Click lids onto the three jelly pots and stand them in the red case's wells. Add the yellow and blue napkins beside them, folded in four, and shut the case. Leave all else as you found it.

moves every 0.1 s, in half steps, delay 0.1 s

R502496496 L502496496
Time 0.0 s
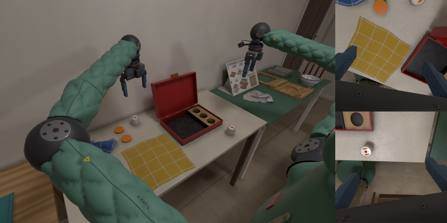C536 R613593477500600500563500578110e724574428 L459600431500600500563500578110e445564306

B503498494
B509493480
R502500501 L502500501 B517487464
B524482450
B528479442
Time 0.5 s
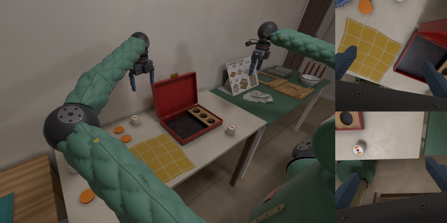C536 R627593482500600500568500573110e732574426 L470599448500600500569500573110e446564321

B528478440
B524481448
B519485458
B512491475
hold
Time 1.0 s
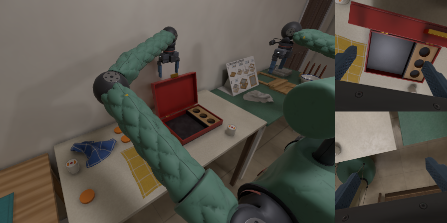C536 R662593491500600500581501559110e755574414 L501600487500600499581501559110e453564367

hold
hold
hold
hold
hold
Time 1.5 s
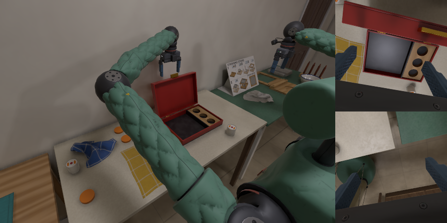C536 R662593491500600500581500558110e756574414 L502600488500600500581500558110e454564371

hold
hold
hold
hold
L476498485503522499500
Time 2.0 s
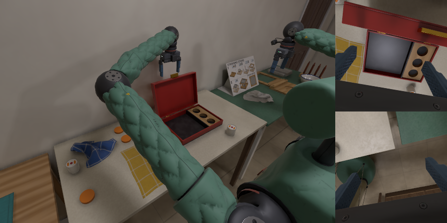C536 R662593490500600500581500558110e756574414 L501600488500600500581500558110e454564371

L452500470507542499500
L433500459508550497500
L426498456508552497500e452526456
L424500455508550497500e452526455
L426502456508550497500e453530453
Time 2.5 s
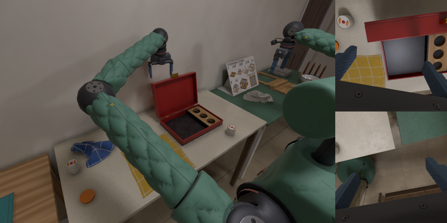C536 R662593491500600500581500558110e756574414 L486600479503600506598496522110e443569361

L428506459507550499500
L426510460507550499500
L423514461508550497500
L425514462508550497500e467536461
L424518464508550497500e471534463
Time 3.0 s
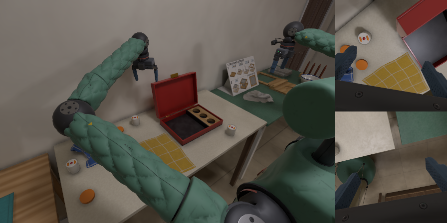C536 R662593491500600500581500558110e756574414 L466603469509599510596494474110e430578346

L426520465509550500500
L425526466509550500500
L426528469508550497500
L429530473508550497500e483538479
L438528477507550499500e489530486
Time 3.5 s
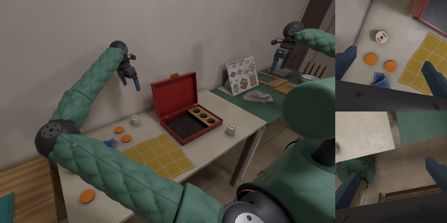C536 R662593491500600500581500558110e756574414 L446611461517598512574496432110e421588333

L448524479507552499500e493530492
L463518484507546499500e497528503
L478508490504528500500e500518504
hold
hold
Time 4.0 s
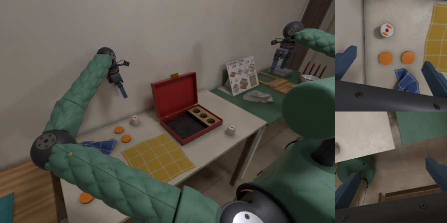C536 R662593491500600500581500558110e756574414 L435616457522597510543500410110e418594329

hold
hold
hold
L498496495
hold
hold
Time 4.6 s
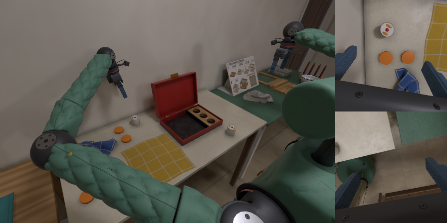C536 R662593491500600500581500558110e756574414 L435616457522597510544500410110e418594328

L502496496
hold
L499500497
L493520492500496500500
L486542487499488502495
L479560484496478505500
L477566483493470506488e494520489
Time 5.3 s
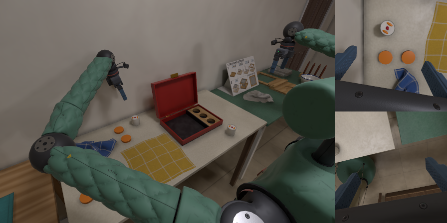C536 R662593491500600500581500558110e756574414 L434620456521597511548500412110e417596326

L478568481493466506500e494518489
L478568481493464506493e495520491
L476570480492462507500
L476570480490462507493
L476572480490464507500
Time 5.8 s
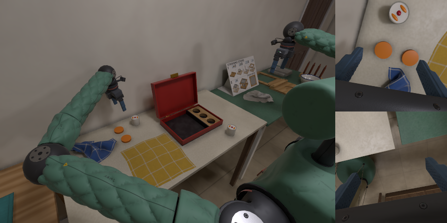C536 R662593491500600500581500558110e756574414 L428640452512599509573498432091e415601321

L478570481492466507500
L480564482492464507500e500518504
L483556484493464506500e501514507
L484542486493464506500e503510512
L488536488493466506500
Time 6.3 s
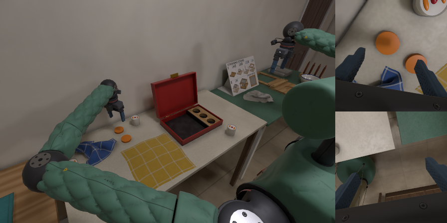C536 R662593491500600500581500558110e756574414 L422658448503600504592498460084e414606319

L493518492496480505500
hold
hold
hold
hold
L501526503
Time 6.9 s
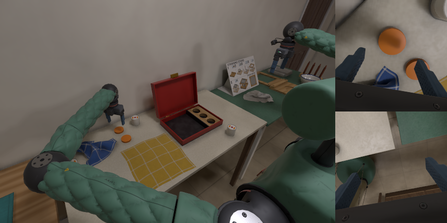C536 R662593491500600500581500558110e756574414 L420664446500600500597500475084e414607319

L503556508500500500495
L503568508
L502556505502500501490
L500540500e504516515
L502528496e504510515
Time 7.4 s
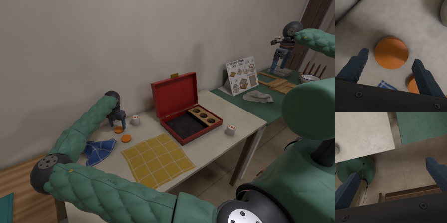C536 R662593491500600499581500558110e756575414 L420676448500600500597500475074e414614321

L500510496e503508512
Re493508516 Le503510512
hold
L500496500500500500460
L501500498500500500460
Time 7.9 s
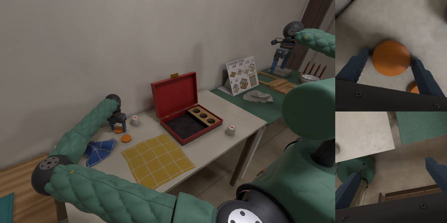C536 R662593491500600500581500558110e756575414 L421680448500600501597500475074e414615321

L499498497500500500460
hold
L499496497500500500490
L501496498500500500490
L501492498500500500490
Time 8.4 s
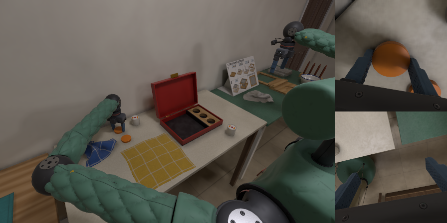C536 R662593491500600500581500558110e756575414 L421681448500600500597500475059e414615321

L501472498
L503446499500498500500
L507420503500494500500
L514408508501492498500e508462526
L522408519500492500500
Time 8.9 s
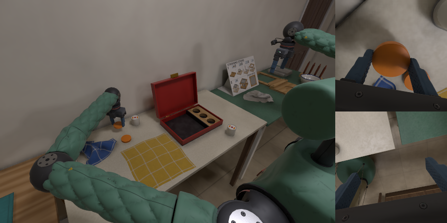C536 R662593491500600500581500558110e756575414 L422668449500600500598500478059e414611322

L533416530500492500500
L548436544500490500500
L561452554500490500500e530480575
L566472558500492500500e534484576
L564486557500492500500e536494577
